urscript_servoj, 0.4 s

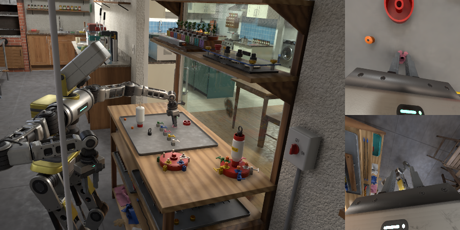R joints 100 93 -96 130 -88 93 -113, 297 -361 101, 0 0 -100, -50 -87 0, 37. L joints 82 64 -92 52 -90 72 17, 502 578 25, 15 8 -99, 47 -88 0, 16. Torso joints 420. Base. Camera 736 -1314 796, -12 93 -35, 99 15 5
servoj([1.7434, 1.6157, -1.6743, 2.2674, -1.5324, 1.6288, -1.9654]) # right
rq_move(170) # right
servoj([1.4376, 1.1164, -1.5999, 0.9058, -1.5763, 1.2552, 0.2927]) # left
rq_move(217) # left
set_torso([0.420])
set_base([0.000, 0.000, 0.0000])

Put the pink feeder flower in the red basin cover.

servoj([1.7440, 1.6156, -1.6738, 2.2670, -1.5316, 1.6296, -1.9657]) # right
servoj([1.5868, 1.1189, -1.6414, 1.1825, -1.5937, 1.3871, 0.3017]) # left
rq_move(237) # left
set_base([0.000, 0.000, 0.0003])
